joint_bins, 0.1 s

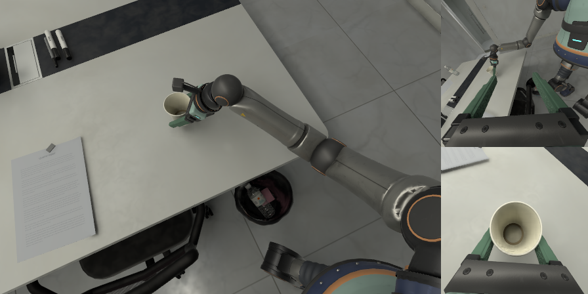R joints 25 30 4 90 -146 76 -9, 585 -399 810, 66 4 -75, 10 -99 3, 61. L joints 69 36 -39 84 -54 90 -75, 440 79 1079, -25 -88 -41, -85 40 -35, 80. Torso joints 265. Camera 314 -103 1470, 17 -34 -93, -94 -35 -4

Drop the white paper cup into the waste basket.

119 129 128 144 134 133 124 191 128 128 128 128 128 128 128 255 128
